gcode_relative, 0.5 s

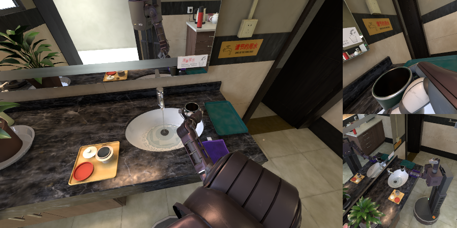R 412 -515 100, 77 -44 -46, -46 -88 7, 65, tips 13 1 105, 17 79 105, 3 79 105, -10 78 102, -24 77 91. Base. Head -44 46. Camera 107 -59 638, 49 -48 -72, -70 -71 0

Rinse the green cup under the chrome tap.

G91 G1 X73.0 Y97.9 Z-13.6 A-4.2 B13.2 C17.8 S50.4
